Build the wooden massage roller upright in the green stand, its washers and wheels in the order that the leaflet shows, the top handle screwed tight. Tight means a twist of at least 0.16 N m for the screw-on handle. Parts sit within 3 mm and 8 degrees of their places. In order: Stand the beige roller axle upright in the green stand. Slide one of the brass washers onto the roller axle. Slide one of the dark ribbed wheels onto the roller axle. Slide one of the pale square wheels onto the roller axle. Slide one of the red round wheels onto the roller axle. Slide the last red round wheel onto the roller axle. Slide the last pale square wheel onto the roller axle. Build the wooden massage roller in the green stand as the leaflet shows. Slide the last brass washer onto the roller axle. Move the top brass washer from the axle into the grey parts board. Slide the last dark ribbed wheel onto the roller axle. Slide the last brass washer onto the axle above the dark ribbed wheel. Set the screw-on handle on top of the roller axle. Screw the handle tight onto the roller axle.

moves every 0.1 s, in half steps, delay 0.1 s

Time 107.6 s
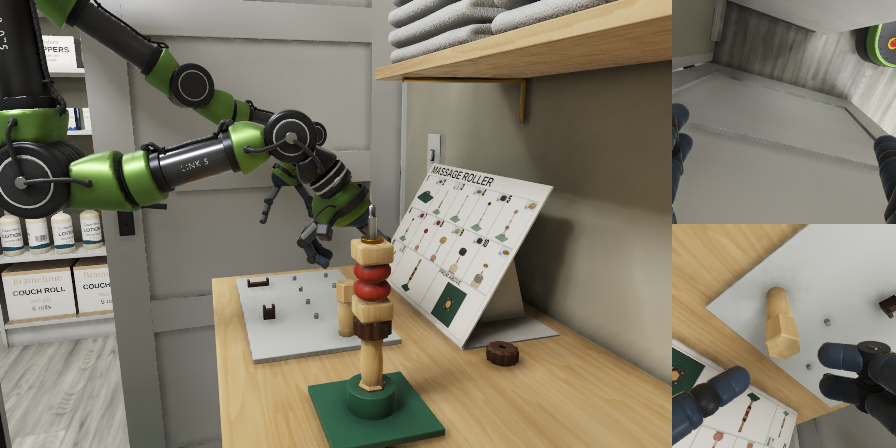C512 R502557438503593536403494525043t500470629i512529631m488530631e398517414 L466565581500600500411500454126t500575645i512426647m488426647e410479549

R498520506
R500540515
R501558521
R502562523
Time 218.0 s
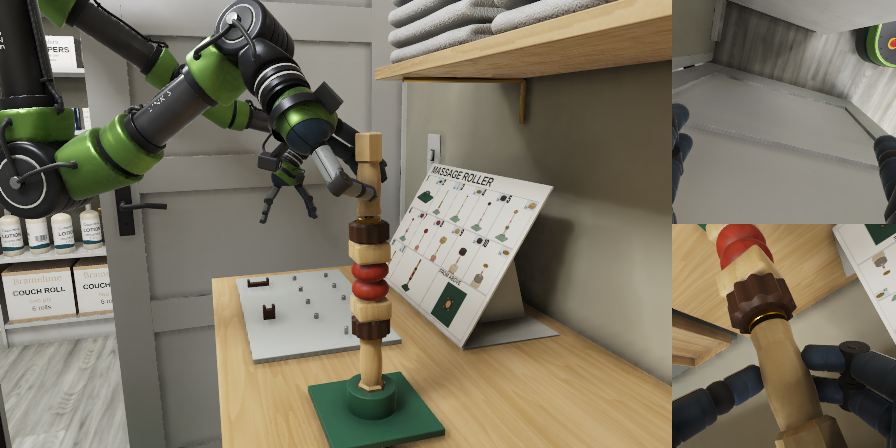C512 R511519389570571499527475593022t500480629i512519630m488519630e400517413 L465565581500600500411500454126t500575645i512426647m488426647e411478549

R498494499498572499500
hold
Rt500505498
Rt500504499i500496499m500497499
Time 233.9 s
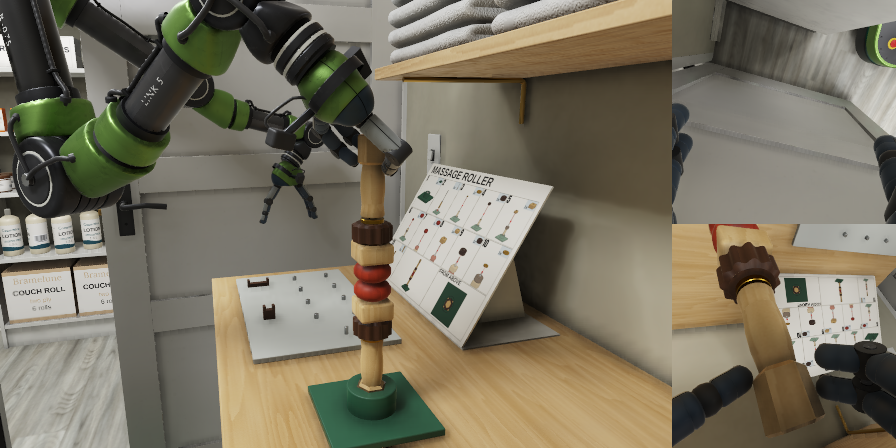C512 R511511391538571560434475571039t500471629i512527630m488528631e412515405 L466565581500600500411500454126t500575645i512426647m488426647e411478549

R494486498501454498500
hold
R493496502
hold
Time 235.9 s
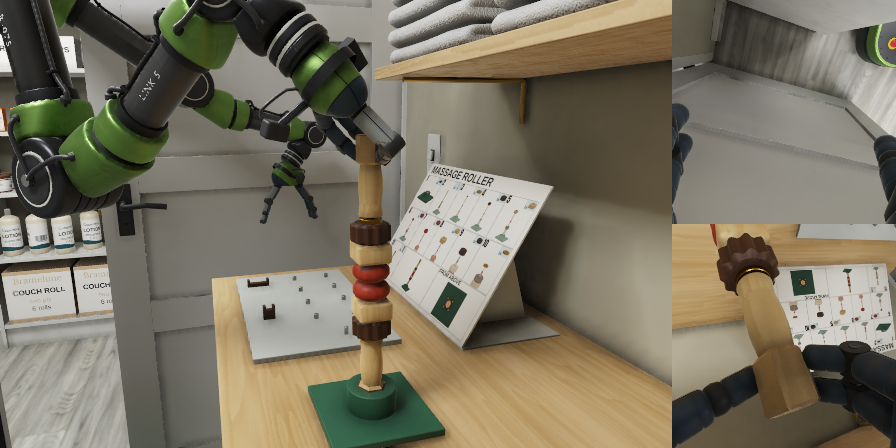C512 R511509390551571549453475585024t500479627i512519630m488521630e411515406 L466565581500600500411500454126t500575645i512426647m488426647e410479549

R498496499498576499500
R498496499499568498500t500511495i500488495m500492497
R496498499501558498500t500513494i500487494m500491496
R496498499500550500500t500509496i500489495m500494497
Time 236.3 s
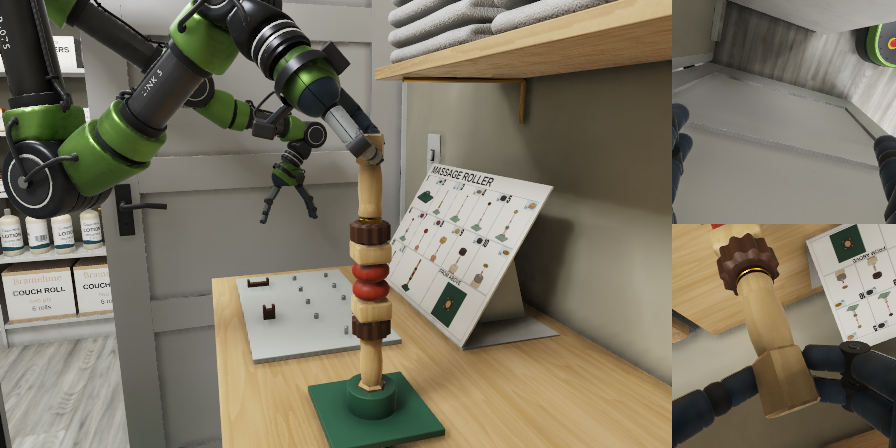C512 R512509390567571521495476597024t500479628i512519630m488520630e405516411 L466565581500600500411500454126t500575645i512426647m488426647e410479549

R496496499500542500500t500508497i500490496m500495498
R498496499500536500500
R498496499500524500500
hold
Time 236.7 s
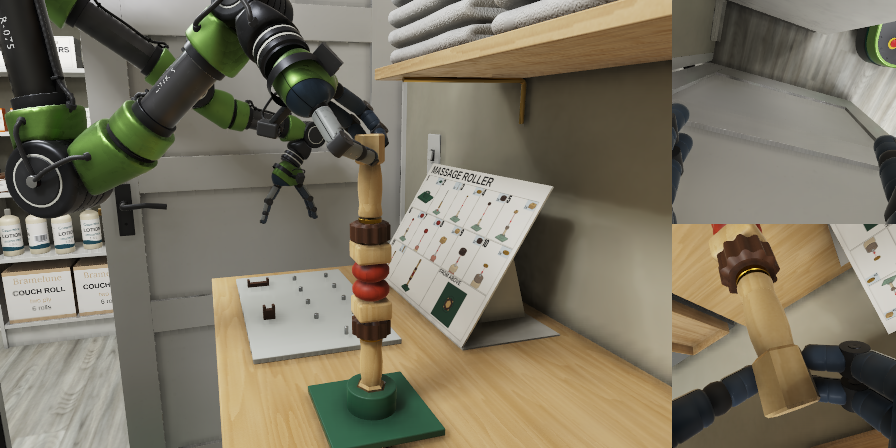C512 R512509389571571504519476595024t500479628i512519630m488521630e406516412 L466565581500600500411500454126t500575645i512426647m488426647e410479549

R496498501500504500500
hold
hold
R498498499500514500500
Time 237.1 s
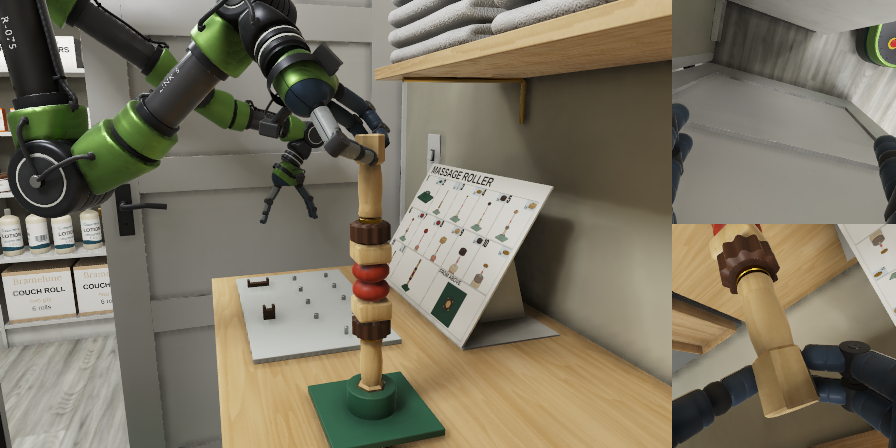C512 R512509389571571501522476594024t500479628i512519630m488521630e406516413 L466565581500600500411500454126t500575645i512426647m488426647e410479549

R498498499500526500500
R498498501500536500500
R498498501500538500500
R498498499500528500500
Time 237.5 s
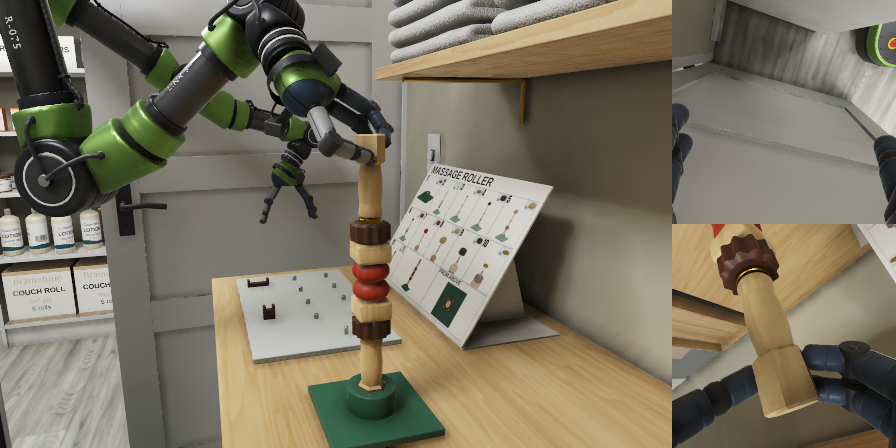C512 R512509389570571491536476590024t500479628i512519630m488521630e408516413 L466565581500600500411500454126t500575645i512426647m488426647e410479549

Rt500508497i500490495m500494496
hold
hold
Rt500510496i500489495m500493497
Rt500512495i500488494m500492496
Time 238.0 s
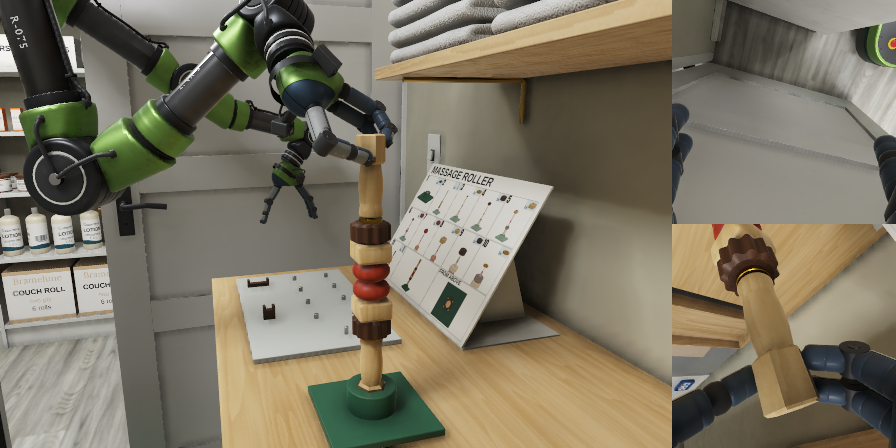C512 R512509389569571484545476586024t500478628i512519630m488520630e411515413 L466565581500600500411500454126t500575645i512426647m488426647e410479549

Rt500513494i500487493m500491495
R496496499
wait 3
R496498501501494498500t500506498i500493497m500495498
R496498501501486498500t500499500i500499500m500499500
R496500501500482500500t500498500i500501500m500501500
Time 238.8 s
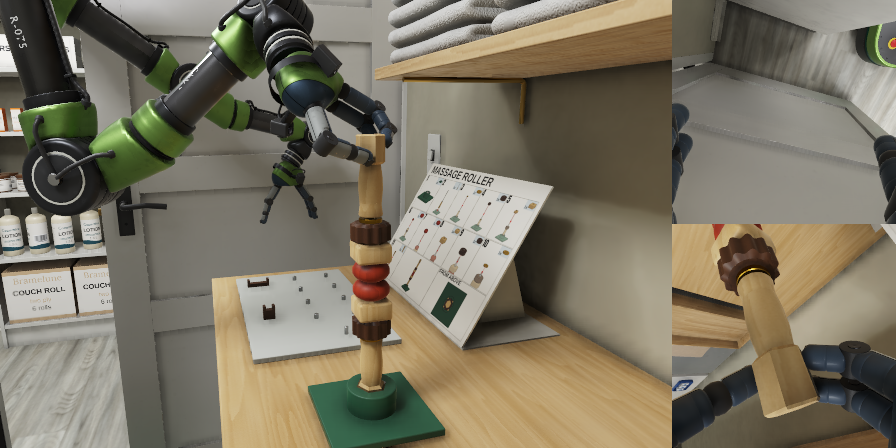C512 R512509389569571486543476587024t500478629i512519630m488520630e410516413 L466565581500600500411500454126t500575645i512426647m488426647e410479549

R498502501500474500500t500497500i500503500m500503500
R498510499500448500500t500497500i500504500m500504500
R498516499500416500500t500494500i500508500m500507500
R496520499501396498500
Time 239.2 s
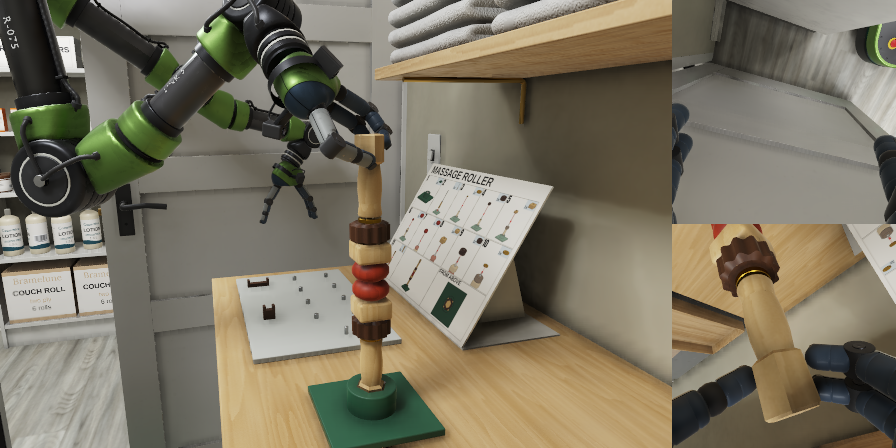C512 R512510389570571502522476594031t500475629i512522631m488524630e407516413 L466565581500600500411500454126t500575645i512426647m488426647e410479549

R494518498501386498500
R495518497501384496500t500499501
R497516495501384496500
R499518498501384496500
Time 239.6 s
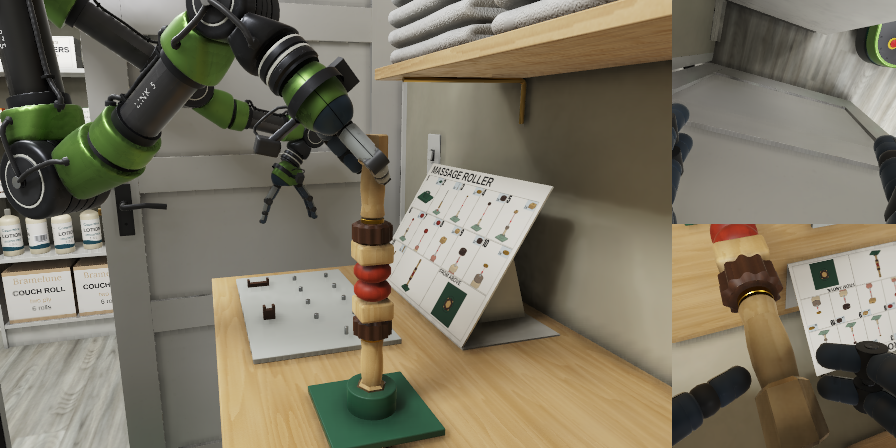C512 R511514391553571546458475587041t500470629i512528631m488528630e406516410 L465565581500600500411500454126t500575645i512426647m488426647e410479549

R499518498501384498500
R499518498501384498500
R497516497501390498500
R496508499501422498500
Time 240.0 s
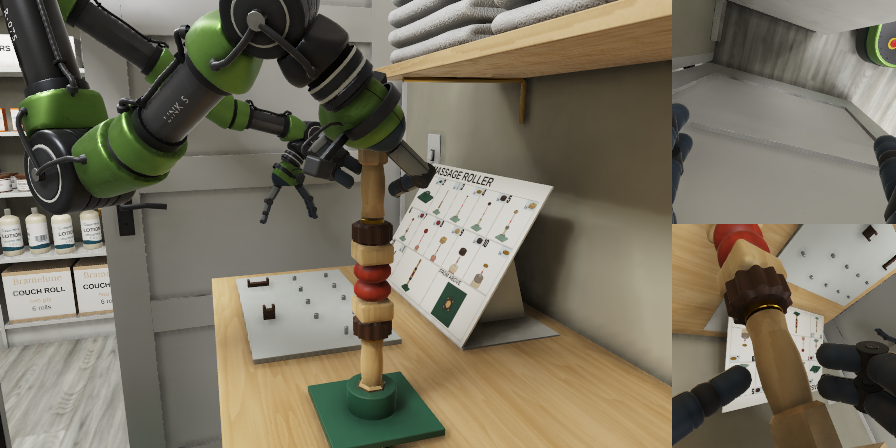C512 R510518391511571570412475540041t500470630i512528631m488529630e419513400 L466565580500600500411500454126t500575645i512426647m488426647e411478549

R496502499501460498500
hold
hold
hold
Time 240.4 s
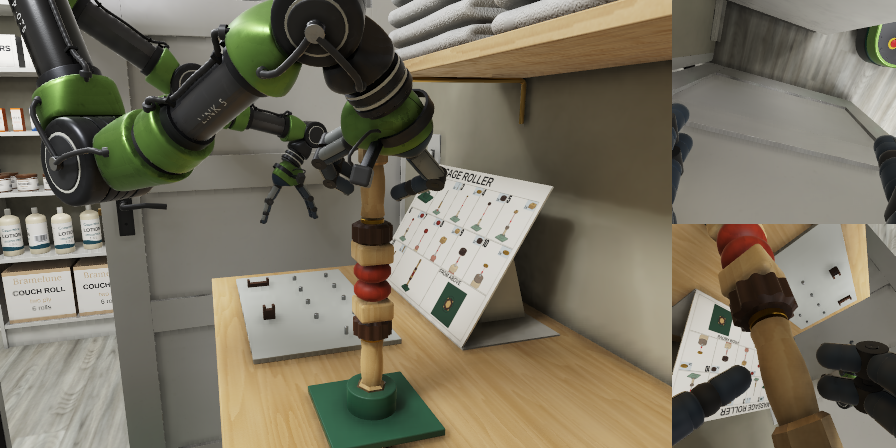C512 R510519391494570571404475516041t500470630i512528631m488529630e428509394 L466565580500600500411500454126t500575645i512426647m488426647e410479549

R496498501
hold
Rt500505500i500495500m500495500
R498500499500504500500
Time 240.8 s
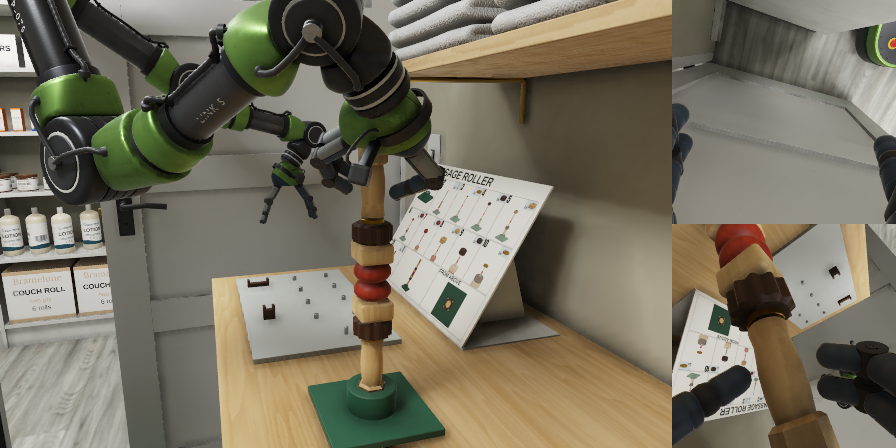C512 R510519391494570571404475516041t500471630i512528631m488528630e428509395 L466565580500600500411500454126t500575645i512426647m488426647e410479549

R496500501500506500500t500505500i500495500
R496500501500508500500t500505500i500495500m500495500
R496498501498508499500t500505500i500495500m500495500
R498498501499510498500t500505500i500495500
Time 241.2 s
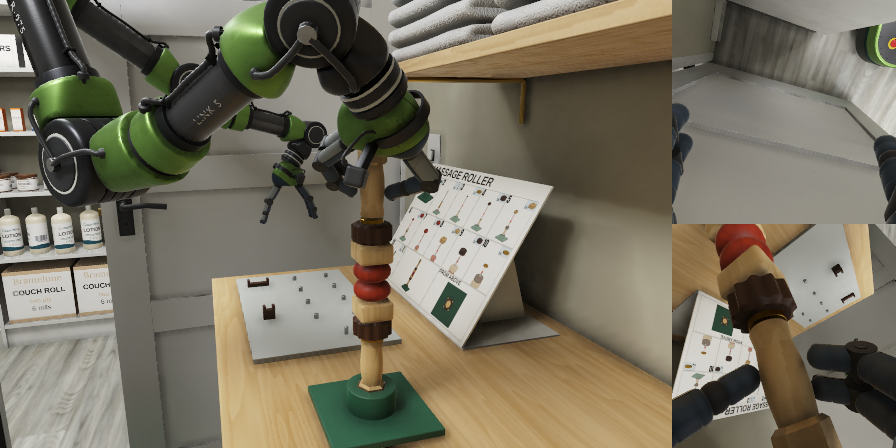C512 R510519391496570571405475519028t500477630i512522631m488522630e427509395 L466565580500600500411500454126t500575645i512426647m488426647e410479549

R498498501501514498500t500500499i500495500m500500501
R498498501500520500500t500501499i500499500
R496498501500544500500t500504498i500499499m500497499
R496498501500582500500t500508497i500497498m500495498
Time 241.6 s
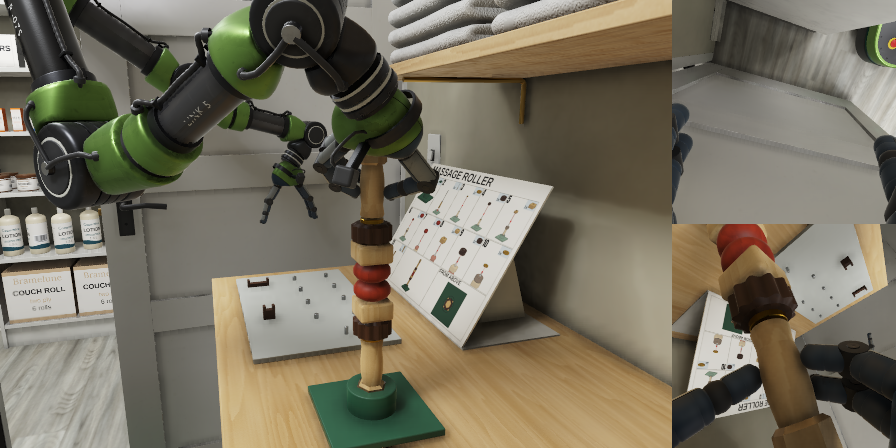C512 R510519391503571571407476529025t500478630i512519631m488522631e425510396 L466565580500600500411500454126t500575645i512426647m488426647e410479549

R493500502500614500500t500508496i500496498m500494497
R493498502500630500500
R495498505500636500500t500507497i500496499
R497496503500636500500
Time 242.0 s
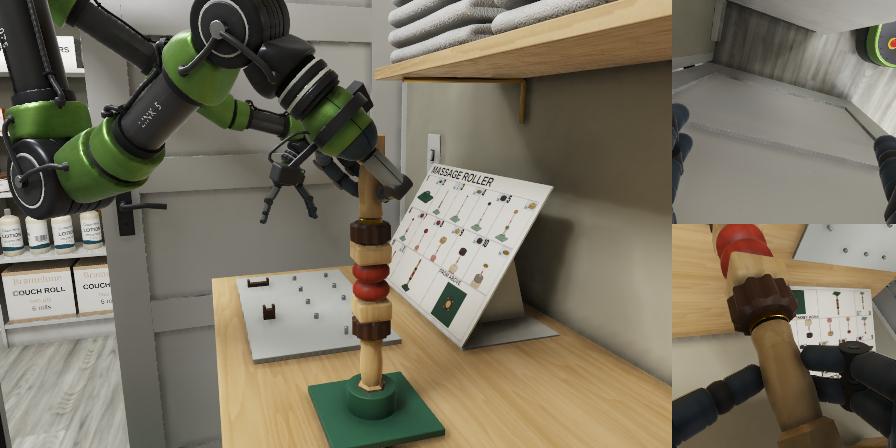C512 R511520390545571554445475579022t500480629i512519630m488520630e409515407 L466565580500600500411500454126t500575645i512426647m488426647e410479549

R498498499498638499500i500495498m500497499
R499496498498638499500
R497496497496632499500i500493498m500498500
R494494498498618499500i500494498
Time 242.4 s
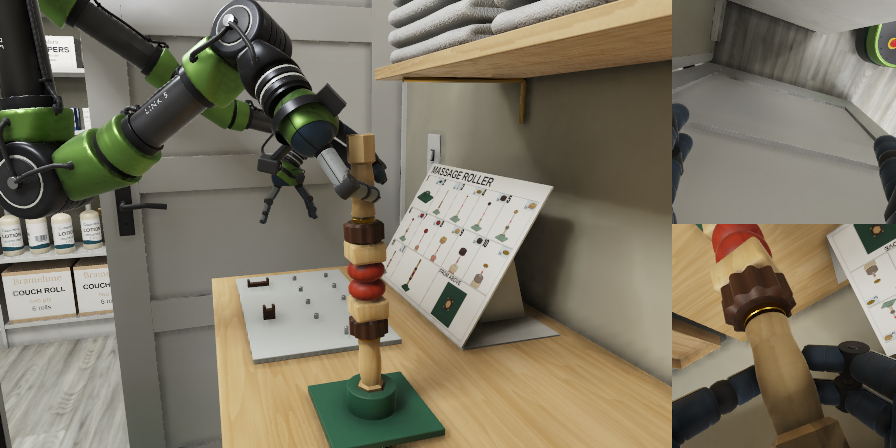C512 R512520389570571504520475595017t500483629i512518630m488516629e400517413 L466565581500600500411500454126t500575645i512426647m488426647e411478549

R493494502498590499500
R493494504498552499500t500506498i500495499m500498500
hold
Rm500498500
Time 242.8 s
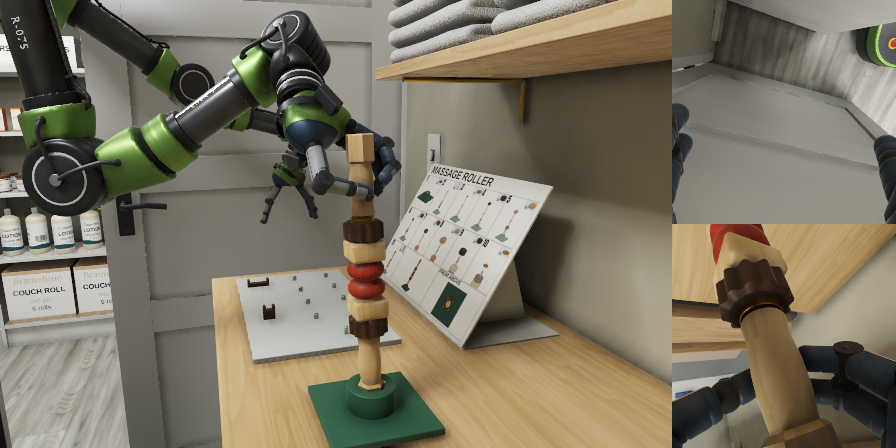C512 R512519388565570470562475575013t500484629i512515630m488514629e409516414 L466565580500600500411500454126t500575645i512426647m488426647e410479549

Rt500506498i500494498m500498500
Rt500506497m500498500
Rt500503499i500497499m500499500
Rt500499500i500500499m500501500
Rt500498500i500501500m500503500
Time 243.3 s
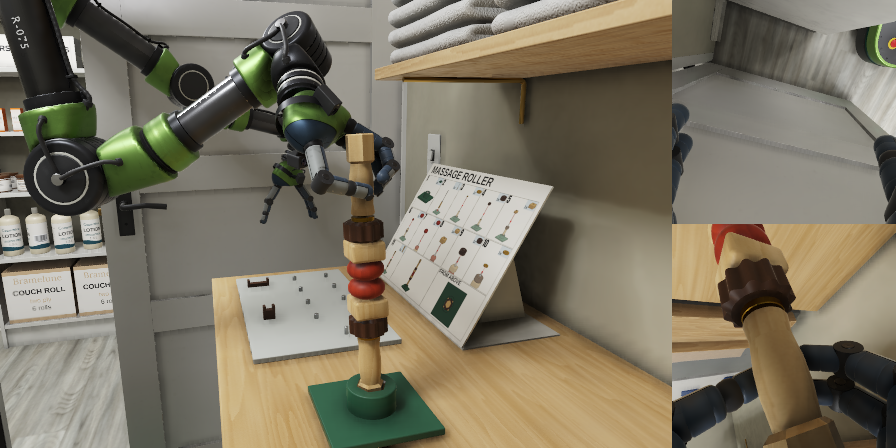C512 R512519388564570469563476574011t500485629i512516631m488512629e410516414 L466565580500600500411500454126t500575645i512426647m488426647e410479549

Rt500497499i500503499m500505500
Rt500497498i500504499m500505500
Rt500492499i500508500m500509501
Rt500488499i500511499m500511501
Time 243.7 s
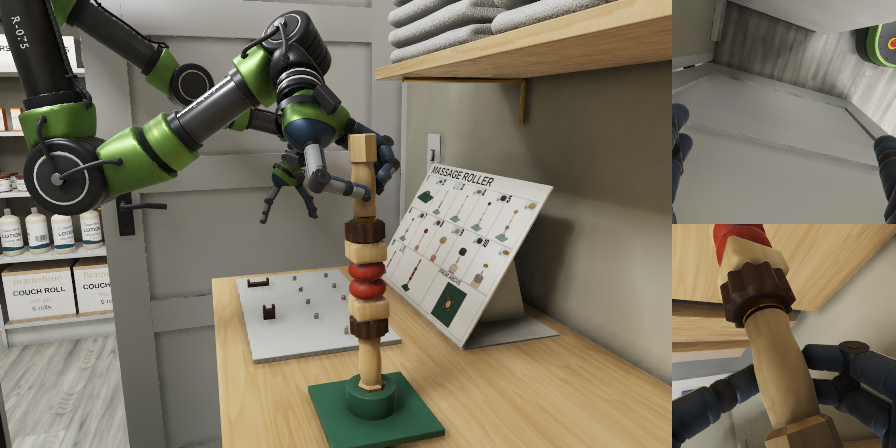C512 R511519388564570469563476574020t500481630i512520631m488516629e410516414 L466565580500600500411500454126t500575645i512426647m488426647e410479549

Rt500489500i500509500
Rt500495500i500504500m500506501
Rt500500501i500500501
Rt500502500i500499500
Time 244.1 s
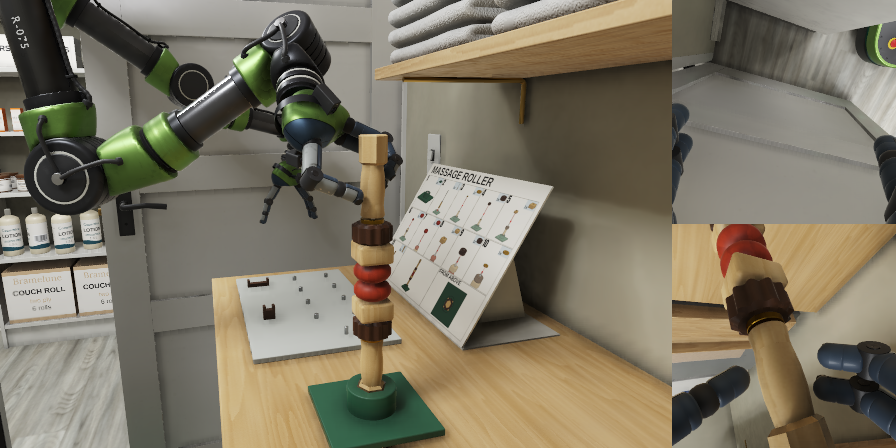C512 R511519389564570469563476574041t500469629i512529630m488526630e410516415 L466565581500600500411500454126t500575645i512426647m488426647e410479549

hold
hold
hold
hold
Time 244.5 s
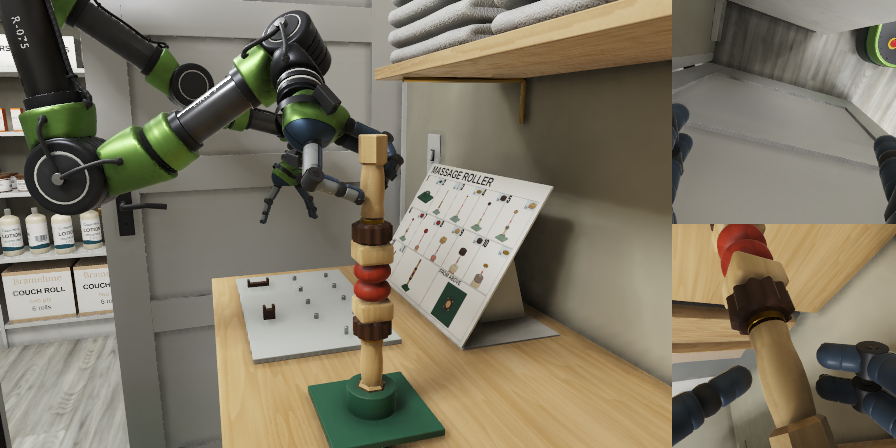C512 R511519388564571469563476574040t500471629i512528631m488527630e410516414 L466565581500600500411500454126t500575645i512426647m488426647e410479549

R498496499500494500500
R498494499500482500500
R497488497502454501500
R497480497502428501500
R494472498500406500500
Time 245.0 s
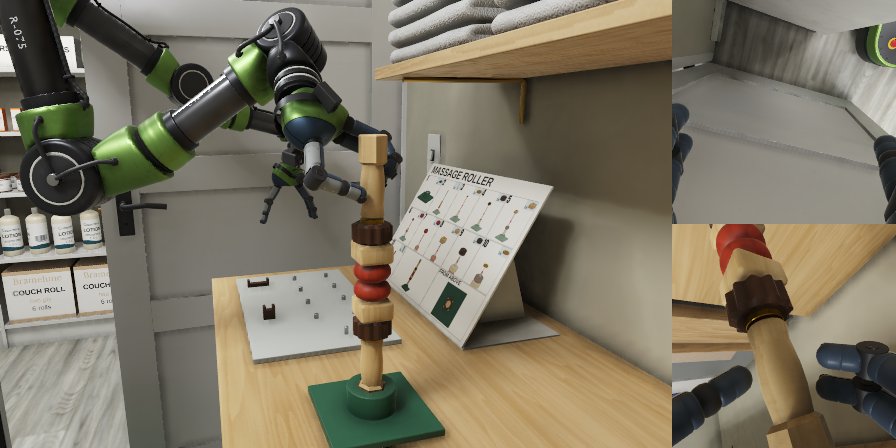C512 R512519389566571476554476580040t500471629i512528630m488527630e408516414 L466565581500600500411500454126t500575645i512426647m488426647e410479549

R496468499499396498500
R496468499499392498500
R498468499501390498500
R498468499501390498500
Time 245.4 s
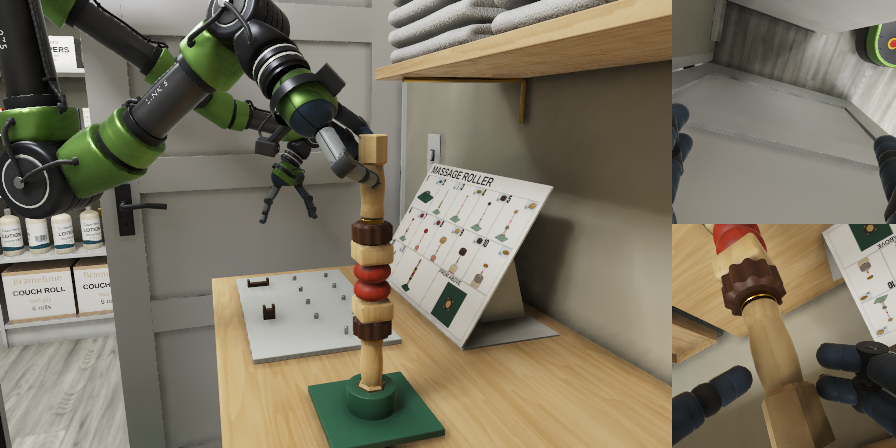C512 R511514390568571518500475597040t500471629i512528630m488528630e403516412 L465565581500600500411500454126t500575645i512426647m488426647e410479549

R499468498501396496500
R497476497499426496500
hold
hold
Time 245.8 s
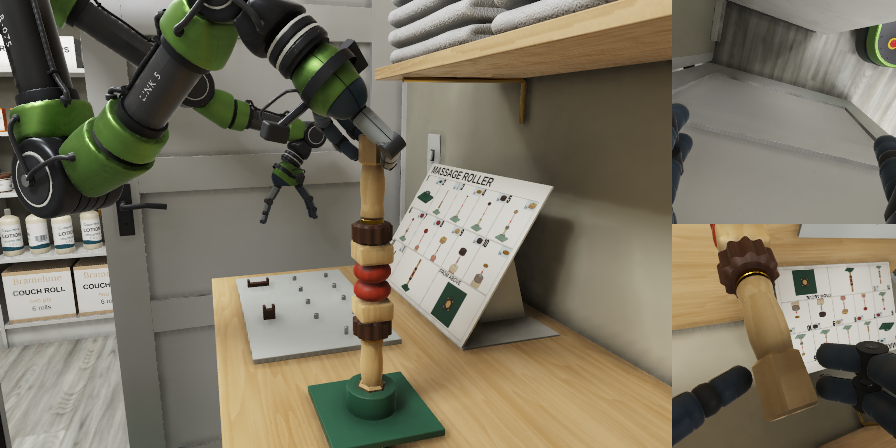C512 R511509390546571553445475580040t500471629i512528630m488528630e412515406 L466565581500600500411500454126t500575645i512426647m488426647e411478549

hold
hold
hold
hold
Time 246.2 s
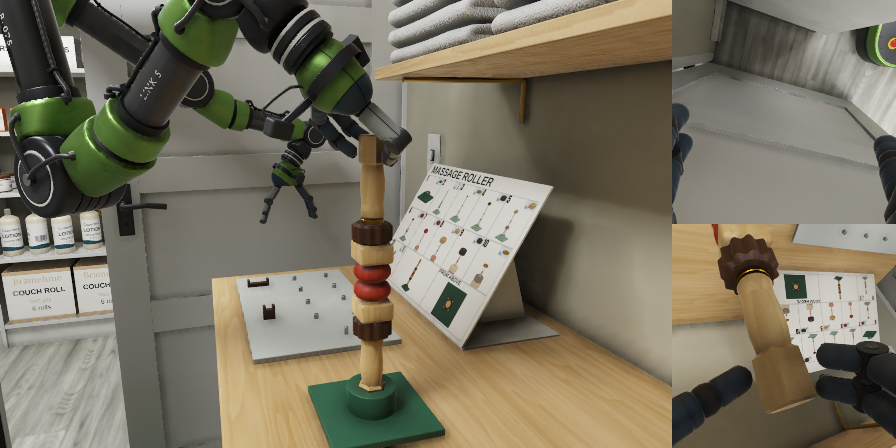C512 R511509390544571556441476577040t500471629i512528630m488528630e413515405 L466565581500600500411500454126t500575645i512426647m488426647e410479549

R498500499
R498500501
R498500501
hold
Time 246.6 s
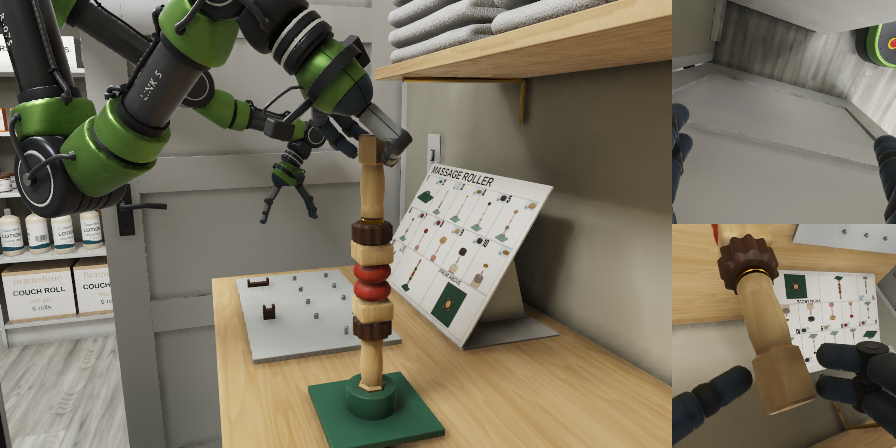C512 R511509390544571556441476577040t500471629i512528630m488528630e413515405 L466565580500600500411500454126t500575645i512426647m488426647e410478549

hold
Rt500505500i500495500m500495500
R498498501500502500500
R498498499500504500500t500505500i500495500
R496498501500506500500t500505500i500495500m500495500
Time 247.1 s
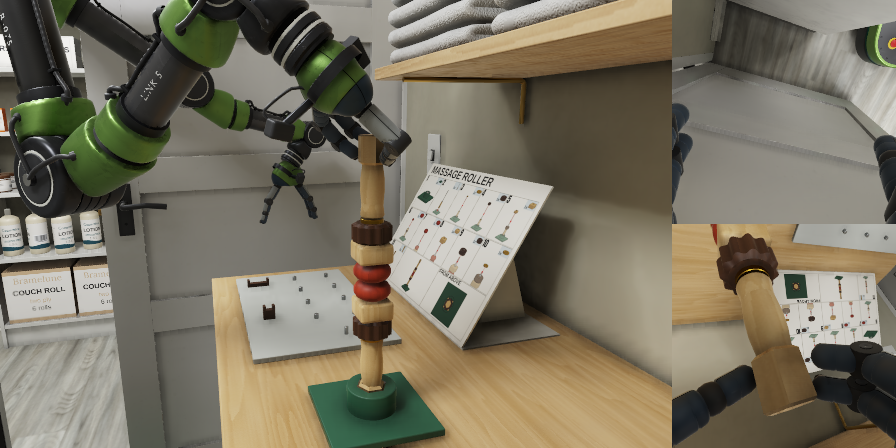C512 R511509391544571555441476577032t500475629i512525630m488524630e413515405 L466565581500600500411500454126t500575645i512426647m488426647e410479549

Rt500499500i500495500m500500501
R496498501500504500500i500495500
R498498501500506500500i500495500m500500499
R498498499500510500500i500495500
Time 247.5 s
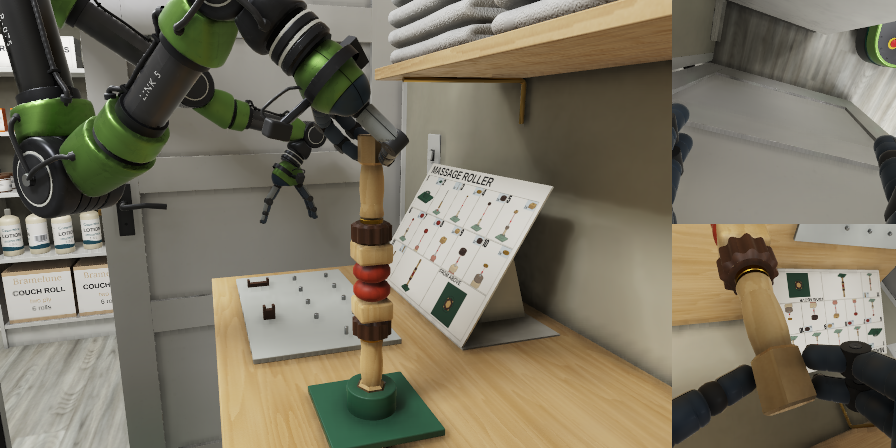C512 R511509390546571554444476579030t500475629i512519631m488524631e412515406 L466565581500600500411500454126t500575645i512426647m488426647e410479549

R498500499500526500500t500503499i500499499m500497499
R498500501500540500500t500509496i500496498m500493498
R496500501500548500500t500515493i500492496m500489496
R496498501500548500500t500515492i500490495m500490495
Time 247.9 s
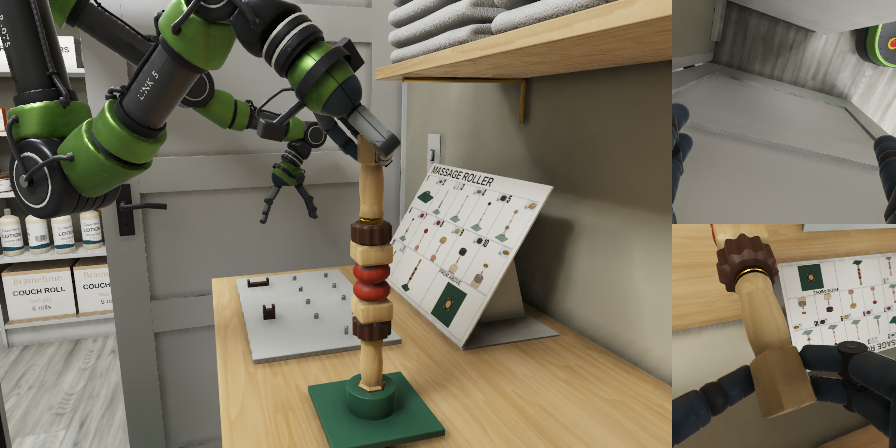C512 R511509390554571546458476587025t500477628i512518630m488520630e410515407 L466565580500600500411500454126t500575645i512426647m488426647e410479549

R496496499500544500500t500514493i500488495m500490496
R498496499500538500500t500514493i500487494m500491496
R496496499501526498500
hold
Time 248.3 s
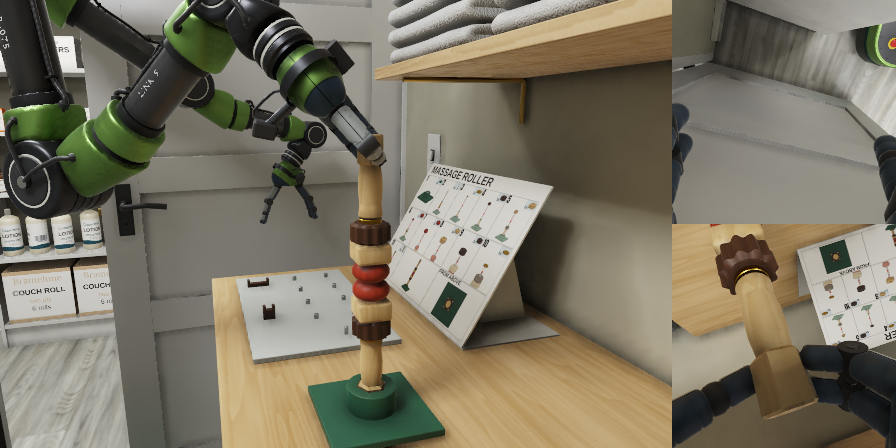C512 R512509390563571531481476595023t500478628i512518630m488518630e406516410 L466565581500600500411500454126t500575645i512426647m488426647e410479549

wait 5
R494494500
hold
hold
R494494500500514500500
R494494500500528500500
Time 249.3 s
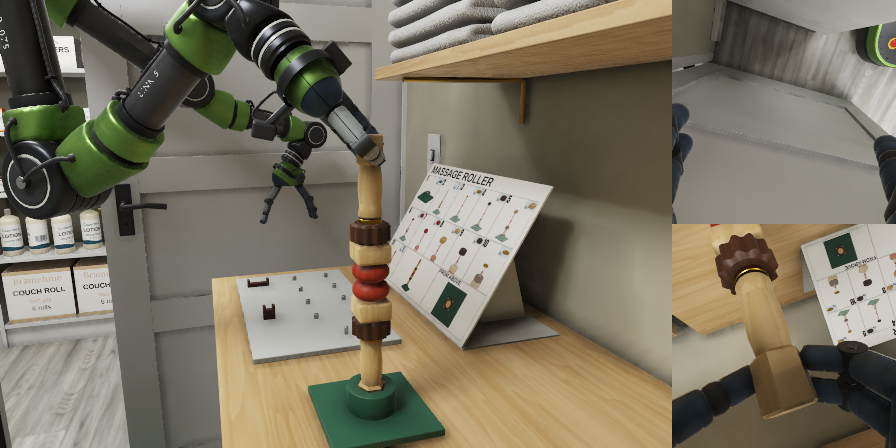C512 R512509390565571529483476596023t500478628i512518630m488518630e405516411 L466565580500600500411500454126t500575645i512426647m488426647e410479549

R494494500500540500500
R496494501500540500500
R496494501500530500500
hold
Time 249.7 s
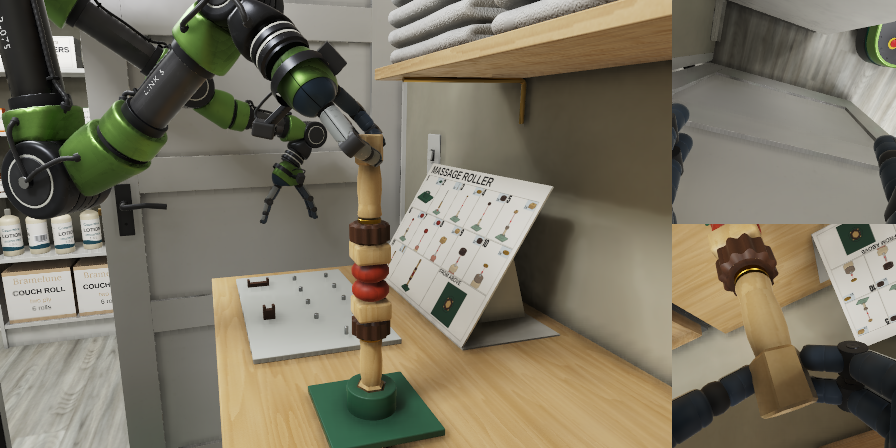C512 R511509390569571517501476597023t500477629i512518630m488517630e405516412 L466565580500600500411500454126t500575645i512426647m488426647e410479549

hold
hold
hold
R494496500500506500500
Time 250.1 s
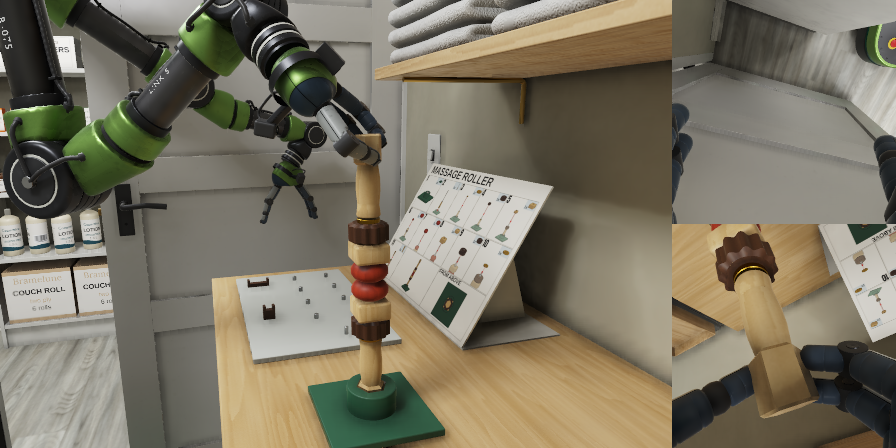C512 R512509389570571513507476597022t500478629i512518630m488517629e405516412 L466565580500600500411500454126t500575645i512426647m488426647e410479549

R494496500500510500500
R494496500500514500500
R496496501500516500500
Rm500495497
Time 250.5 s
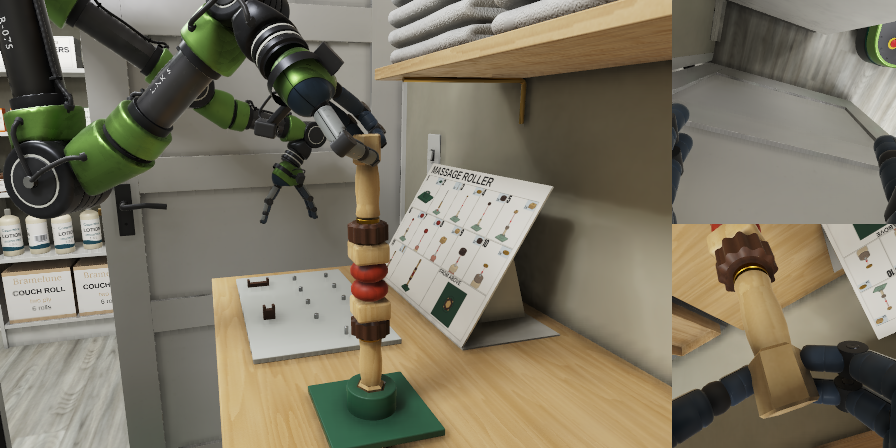C512 R511509389570571509512476596022t500477629i512518630m488516629e405516412 L466565581500600500411500454126t500575645i512426647m488426647e410479549

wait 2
R494496498
hold
Rt500511494i500490496m500496498
Rt500504498i500496499m500499499
R494496500t500499500i500501500m500501500
Rt500498500i500502500m500502500
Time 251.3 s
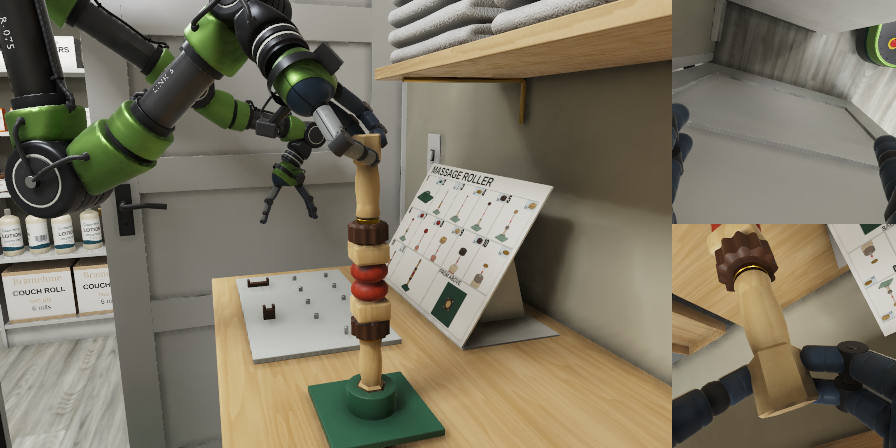C512 R512509389570571507515476596024t500476629i512518630m488517629e405516412 L466565581500600500411500454126t500575645i512426647m488426647e410479549

Rt500497500i500503500m500503500
Rt500497500i500503500m500504500
Rt500488505i500514503m500516503
R498498499t500487507i500515505m500516505
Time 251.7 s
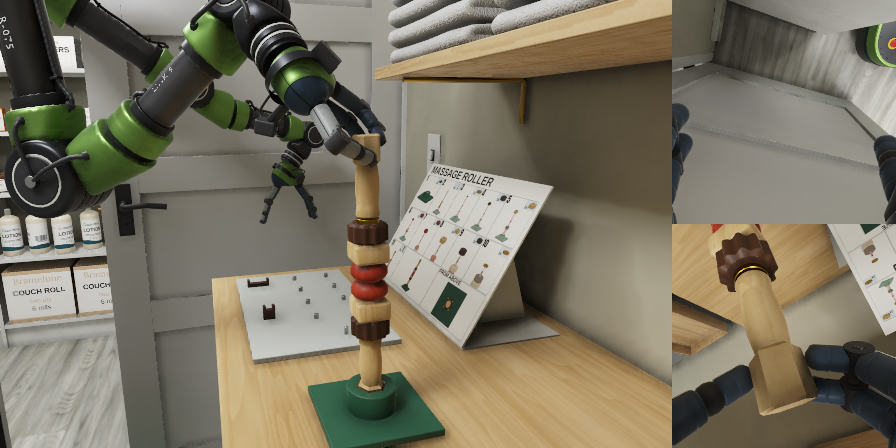C512 R511509389570571506516476596032t500472630i512522630m488521629e405516412 L465565581500600500411500454126t500575645i512426647m488426647e410479549

Rt500493503i500511504m500512505
hold
Rt500501499i500501501
hold
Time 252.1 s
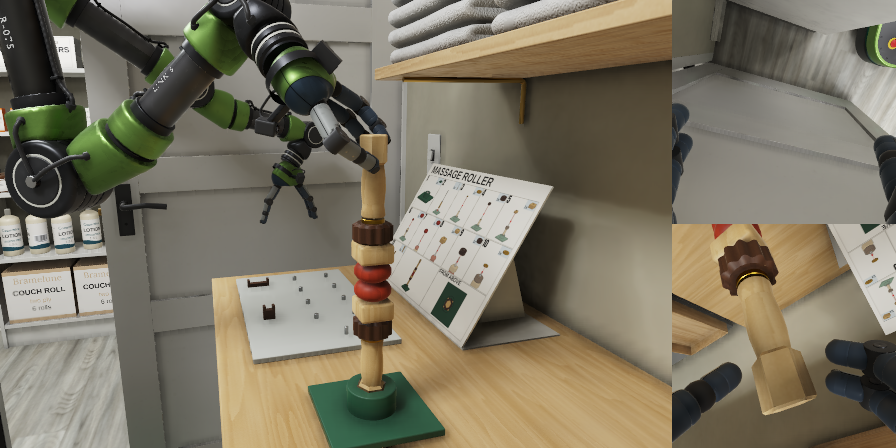C512 R511509389570571506516476596054t500463634i512535635m488535635e406516412 L466565581500600500411500454126t500575645i512426647m488426647e410478549

R494494500
R488478499500498500500
R479462501500496500500
R471448515500494500500
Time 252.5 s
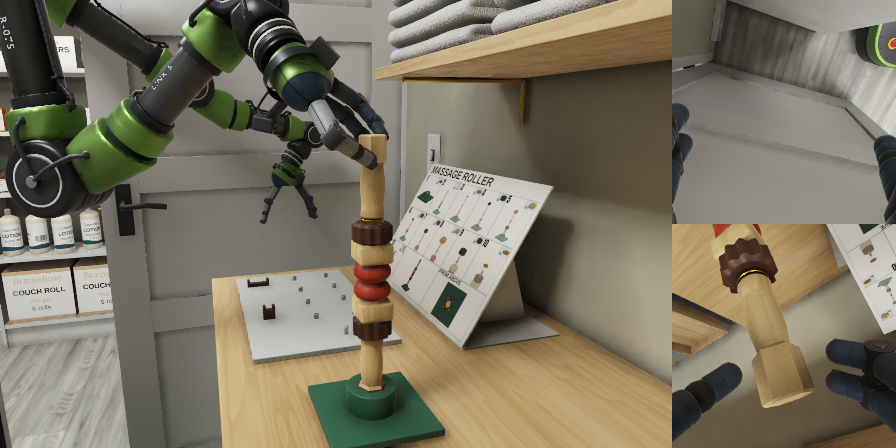C512 R510507389570571507515476596055t500463634i512535635m488535635e406516412 L466565581500600500411500454126t500575645i512426647m488426647e410479549

R469448539500492500500
R472466580500490500500
R479488617500488500500
R484506643500486500500
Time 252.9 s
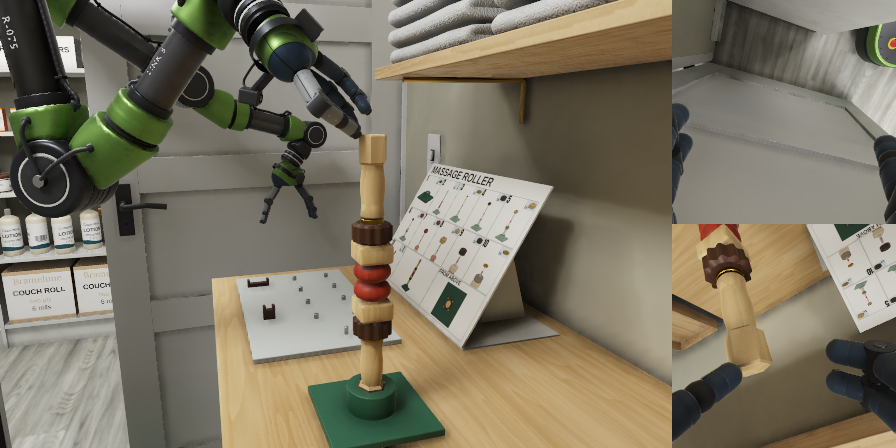C512 R506499398570571510511476596055t500463634i512535635m488535635e407516413 L466565580500600500411500454126t500575645i512426647m488426647e410479549

R487512654502486501500
R488514652502486501500
R489514640502488501500
R489512615500490500500
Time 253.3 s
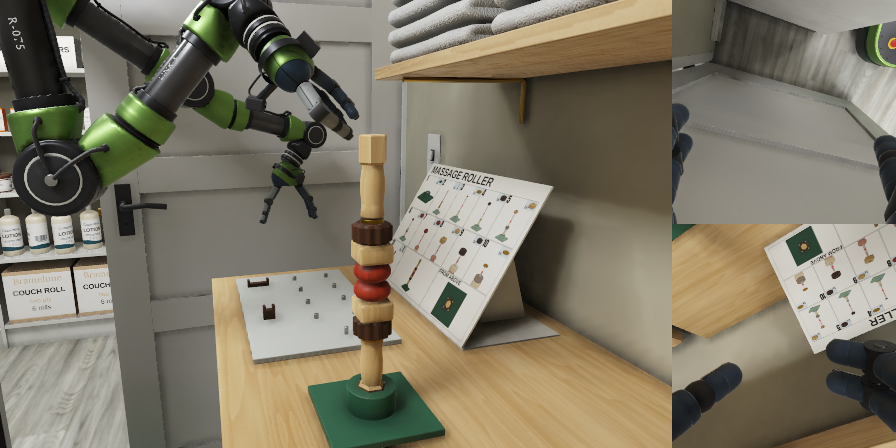C512 R504501424569571515503476597055t500463634i512535635m488535635e404516416 L466565581500600500411500454126t500575645i512426647m488426647e410478549

R491510587502492501500
R495504550
R496502522
hold
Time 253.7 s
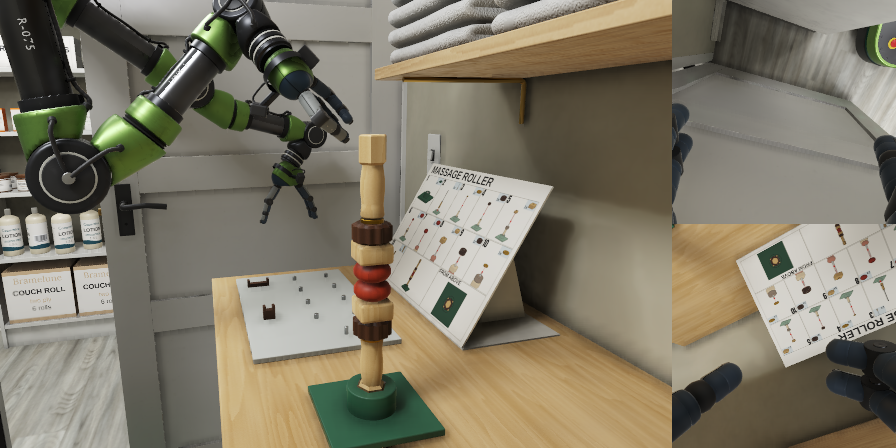C512 R503503439568571518500476597055t500463634i512535635m488535635e405516418 L466565581500600500411500454126t500575645i512426647m488426647e410479549

hold
hold
hold
hold
R499498498
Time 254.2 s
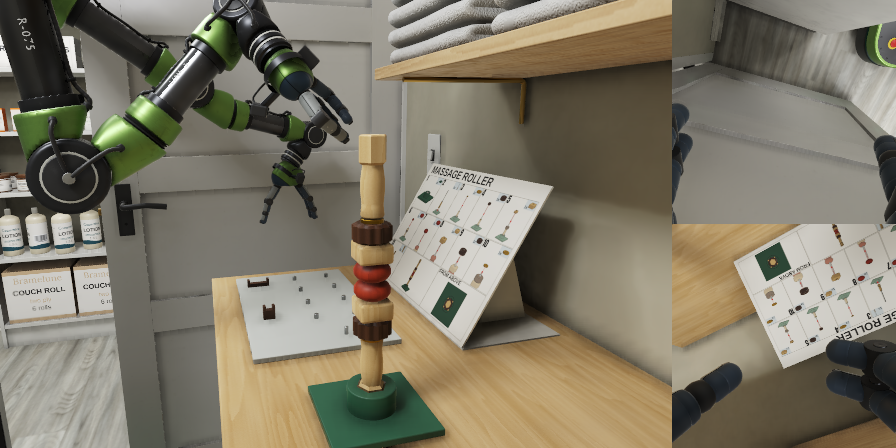C512 R503503439568571519499475597055t500463634i512535635m488535635e405516418 L466565581500600500411500454126t500575645i512426647m488426647e410479549

R501500496
hold
hold
hold
hold
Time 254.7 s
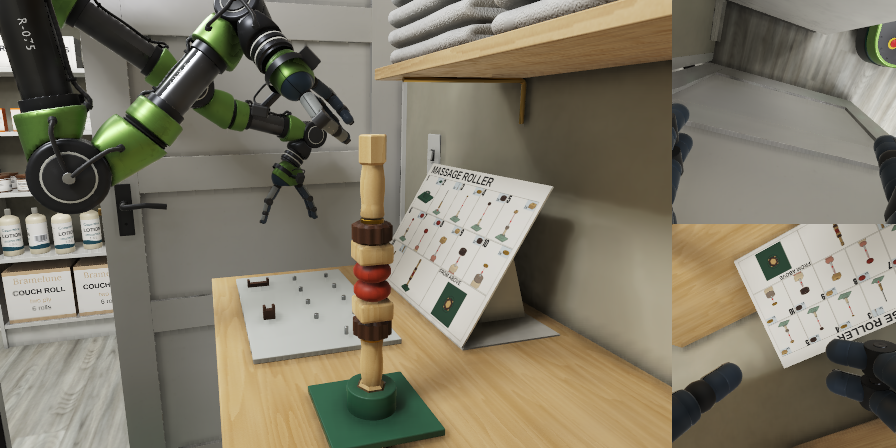C512 R503503439568571519499475597055t500463634i512535635m488535635e405516418 L466565581500600500411500454126t500575645i512426647m488426647e410479549

hold
hold
hold
hold
